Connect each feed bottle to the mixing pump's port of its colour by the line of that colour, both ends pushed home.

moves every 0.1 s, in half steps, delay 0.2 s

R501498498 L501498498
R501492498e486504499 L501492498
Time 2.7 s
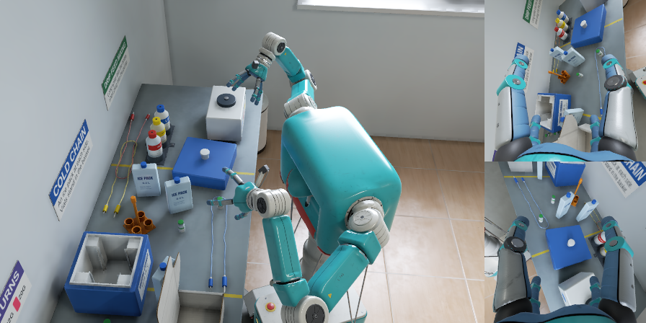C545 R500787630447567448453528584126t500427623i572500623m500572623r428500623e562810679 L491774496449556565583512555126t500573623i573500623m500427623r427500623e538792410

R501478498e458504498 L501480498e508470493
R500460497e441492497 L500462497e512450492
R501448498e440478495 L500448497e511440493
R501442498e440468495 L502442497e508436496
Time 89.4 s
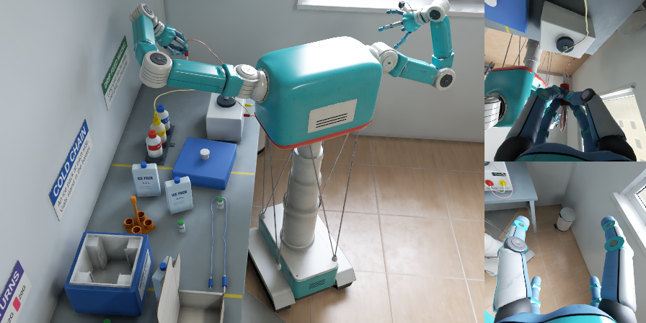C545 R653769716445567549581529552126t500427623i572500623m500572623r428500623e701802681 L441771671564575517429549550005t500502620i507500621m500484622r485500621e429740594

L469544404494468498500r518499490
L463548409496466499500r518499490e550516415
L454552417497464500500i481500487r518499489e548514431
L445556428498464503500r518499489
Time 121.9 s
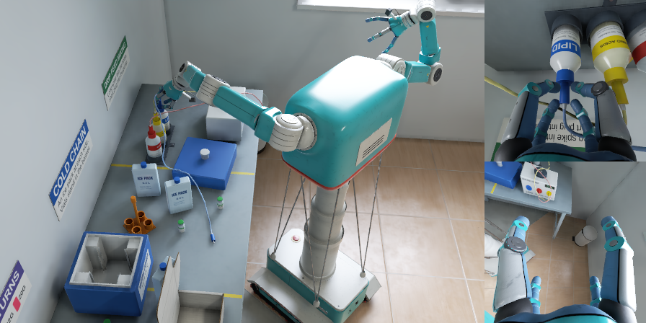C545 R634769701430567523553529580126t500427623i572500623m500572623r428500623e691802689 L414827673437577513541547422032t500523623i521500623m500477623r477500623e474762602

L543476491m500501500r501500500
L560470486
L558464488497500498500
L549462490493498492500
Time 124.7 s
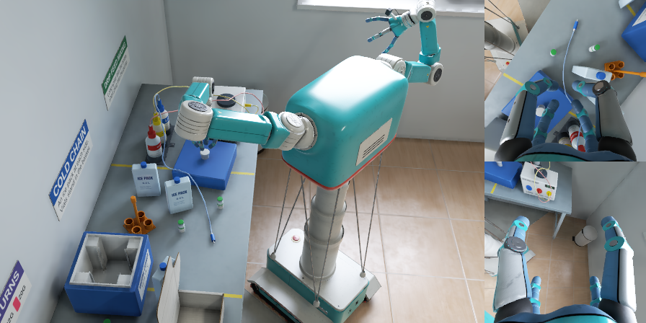C545 R634769701430567523553529580126t500427623i572500623m500572623r428500623e691802689 L465808576499595468476468408033t500523623i523500623m500477623r477500623e465735523

L513566413486518489500
L513568416486518489500
L512570418486516489500
L512574420486516489500
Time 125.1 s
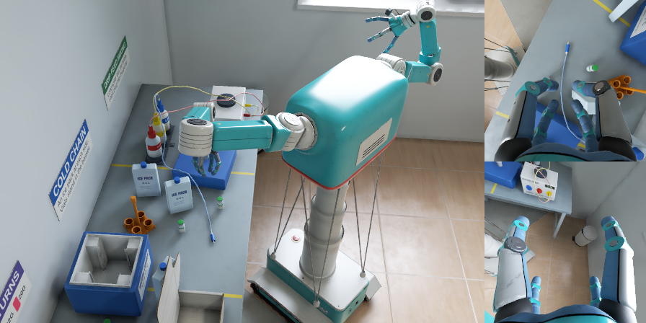C545 R634769701430567523553529580126t500427623i572500623m500572623r428500623e691802689 L468823557502591458461462416033t500523623i523500623m500477623r477500623e466741514

L509578425485516490500
L509580428485514490500
L509578438488512493500e487540507
L507572449492508494500e488542506
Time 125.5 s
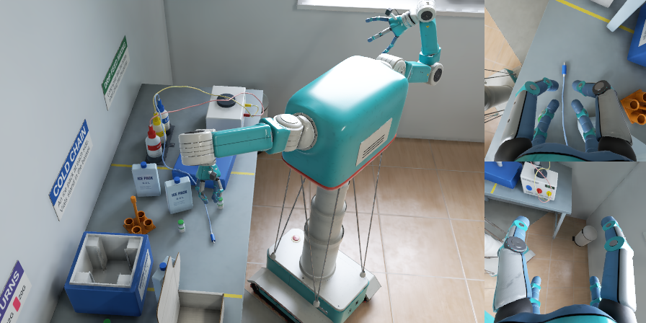C545 R634769701430567523553529580126t500427623i572500623m500572623r428500623e691802689 L470841538504584446447456428033t500523623i523500623m500477623r477500623e465748513

L506560464e488534511
L503548477e489524514
L501532486e493516509
L501518493e496514505
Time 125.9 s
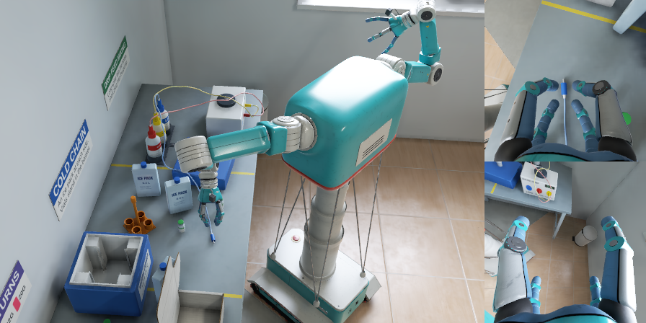C545 R634769701430567523553528580126t500427623i572500623m500572623r428500623e691802689 L471854530504582443443455432033t500523623i523500623m500477623r477500623e463755515

L500506497500500500500
L500500500
hold
hold
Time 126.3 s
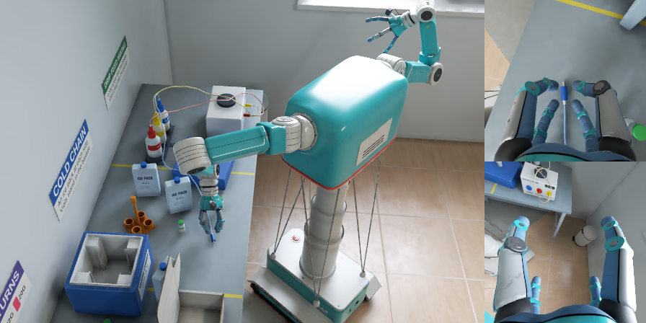C545 R634769701430567523553528580126t500427623i572500623m500572623r428500623e691802689 L471858529504582443443455431033t500523623i523500623m500477623r477500623e462756516

hold
L501506498500502500500
L500516497500504500500
L500524497
L498524499500502500500
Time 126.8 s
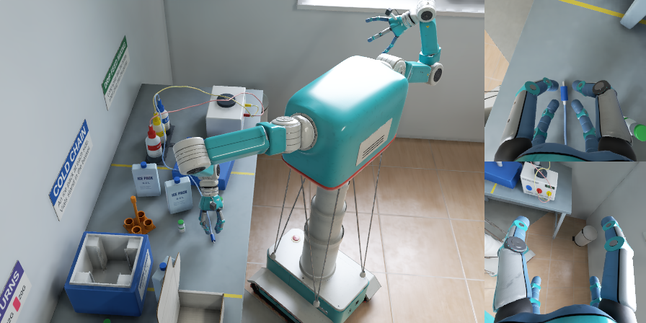C545 R634769701430567523553529580126t500427623i572500623m500572623r428500623e691802689 L471861528503582442442455433033t500523623i523500623m500477623r477500623e462758517

L498522499
L498516499
L500512500
L500506500
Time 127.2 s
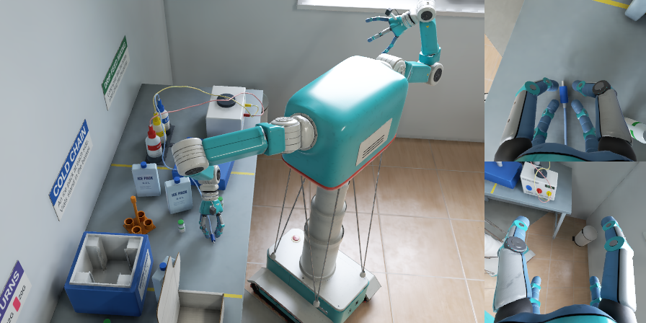C545 R634769701430567523553529580126t500427623i572500623m500572623r428500623e691802689 L471865528503582442441455433033t500523623i523500623m500477623r477500623e460761520

hold
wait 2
L501500498t500496500i496500500m500503500r505500500
L501504498t500495500m500504500
L501504498t500495500i496500500m500504500r505500500
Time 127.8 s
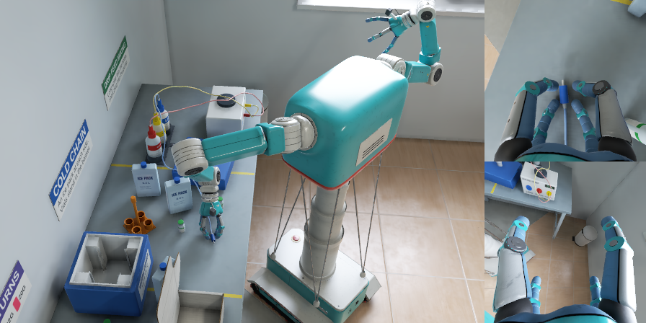C545 R634769701430567523553528580126t500427623i572500623m500572623r428500623e691802689 L471866528503582442441455433032t500523623i523500623m500478623r477500623e460762520

L500504500t500495500i495500500m500503501r505500500
L500504500t500495500i495500500m500503501r505500500
L498506499t500495500i495500500m500498501r499500500
L500506497t500495500i495500500r499500500
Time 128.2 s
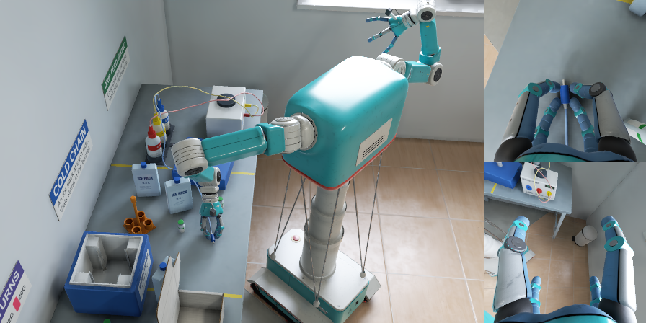C545 R634769701430567523553529580126t500427623i572500623m500572623r428500623e691802689 L471867529503582442441455433020t500517623i518500623m500484622r483500623e460762521

Lt500495500i495500500
Lt500495500i495500500
Lt500495500i495500500
Lt500495500i495500500
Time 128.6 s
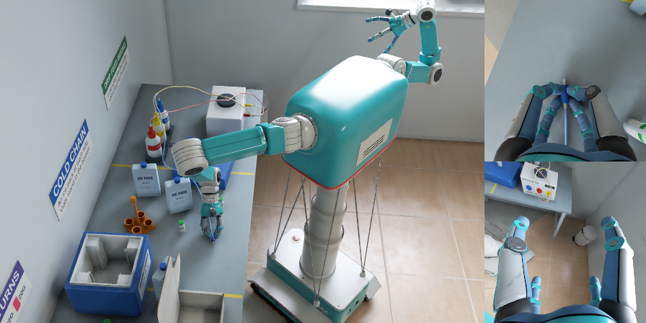C545 R634769701430567523553529580126t500427623i572500623m500572623r428500623e691802689 L471867529503582442441455433013t500511623i512500623m500484622r483500623e460762521

L500502497t500496498i493500497m500503499r505500498
Lt500488492i482500488m500515492r518500491
L498498499t500492494i486500491m500511495r513500494
L498488499t500496497i491500494m500506497r508500496
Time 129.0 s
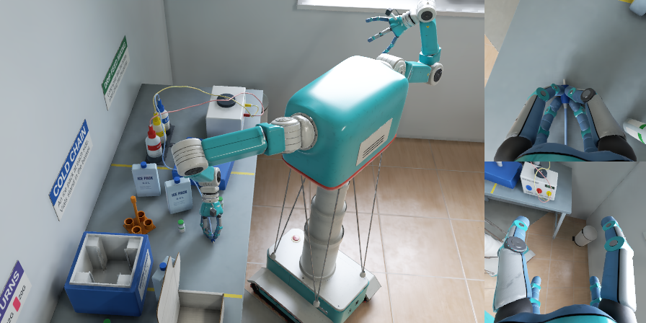C545 R634769701430567523553529580126t500427623i572500623m500572623r428500623e691802689 L471867528503582442441455433011t500508624i510500624m500484622r483500623e460762520

L498480499m500508497r509500496
L500472500t500497498i492500496e510488477
L500468500t500495497i491500495m500510495r510500495
L501472498t500494497i489500494m500511494r512499494
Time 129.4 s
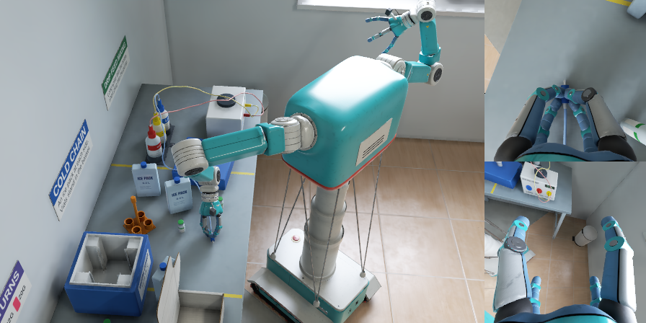C545 R634769701430567523553528580126t500427623i572500623m500572623r428500623e691802689 L471864528503582442441455433008t500506621i507500622m500485622r484500622e461760518

L500478500500502500500t500494496i488500493m500512493r513499493
L500484500t500493496i487500492m500513493r514499493
L500490500i486500492m500514493r515499492
Lt500492495i485500490m500515492r517499491
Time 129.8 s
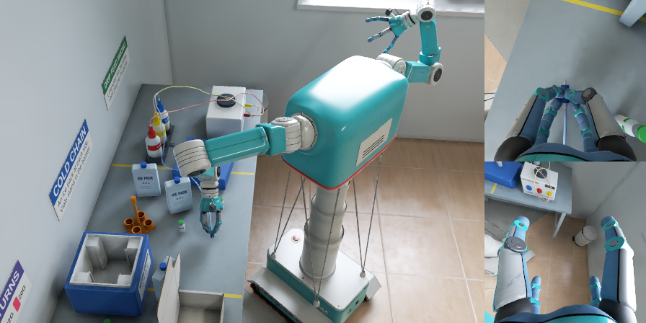C545 R634769701430567523553528580126t500427623i572500623m500572623r428500623e691802689 L471859528502582442441455433006t500505621i507500621m500485621r485500622e463758515

Lt500491494i484500489m500516491r518499490
Lt500490494i483500489m500517491r519499490
Li482500488m500518490r520499489
Lt500490493m500518489r520499488
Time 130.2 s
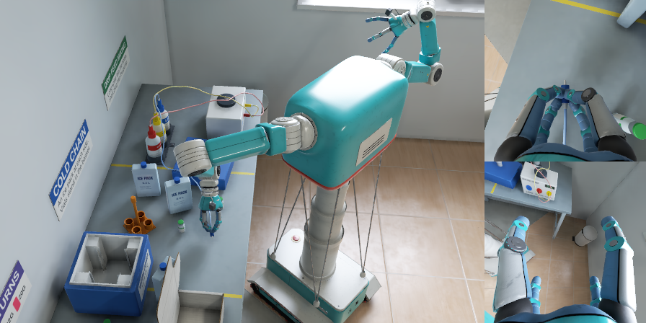C545 R634769701430567523553529580126t500427623i572500623m500572623r428500623e691802689 L471858528502582442441455433005t500504620i507500621m500486621r485500622e463757515

hold
hold
L498500499
Lr520499488
Lr520499488
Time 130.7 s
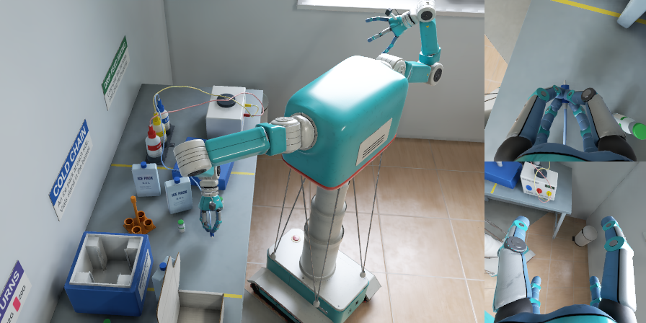C545 R634769701430567523553529580126t500427623i572500623m500572623r428500623e691802689 L471859528502582442441455433005t500504620i507500621m500486621r485500622e463758515

Lr520499488
Lr520499488
L500486503r520499488
L499468504r520499488
L494446511r520499488
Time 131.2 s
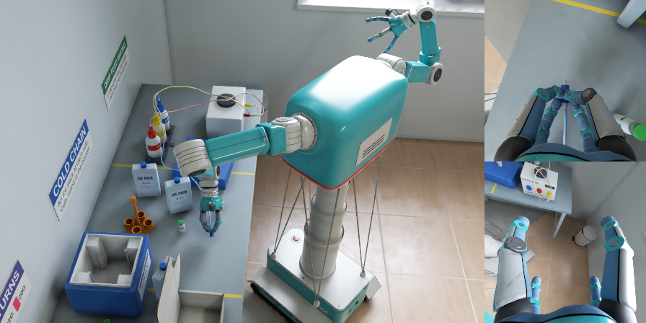C545 R634769701430567523553528580126t500427623i572500623m500572623r428500623e691802689 L470858528502582442441455433005t500504620i507500621m500486621r485500622e463757514

L489426520r520499488
L485412529r520499488
L480404538r520499488
L477404545502502501500r520499488
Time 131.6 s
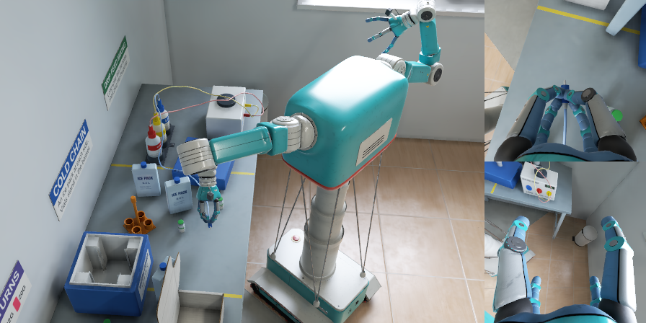C545 R634769701430567523553528580126t500427623i572500623m500572623r428500623e691802689 L468843532502582443441455433005t500504620i507500621m500486621r485500622e467750510

L476406553505506504500t500489492i479500485m500521487r523499486
L478410559508510506500t500487491i477500482m500524485r525499483
L480414563511514509500t500488492i478500484m500522486r523499485
L482420570513518510500t500490494i481500487m500519489r520499488
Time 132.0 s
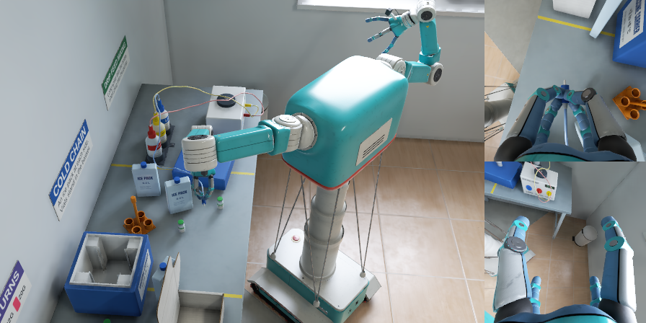C545 R634769701430567523553528580126t500427623i572500623m500572623r428500623e691802689 L464824544498584446440456434004t500503620i507500621m500486621r485500622e469745508

L483424576513520510500t500491494i482500487m500518489r519499488
L485432580511522512500r520499488e486474540
L488436585513524513500r520499488
L495442590513526513500r520499488
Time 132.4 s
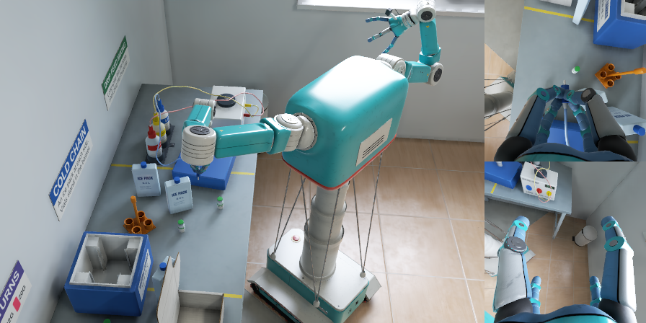C545 R634769701430567523553528580126t500427623i572500623m500572623r428500623e691802689 L460807560484588455434457439004t500503620i507500621m500486621r485500622e467740514

L498450596510526513500r520499488
L501458598507528513500r520499488
L505464603507530513500r520499488
L510472603507530513500r520499488
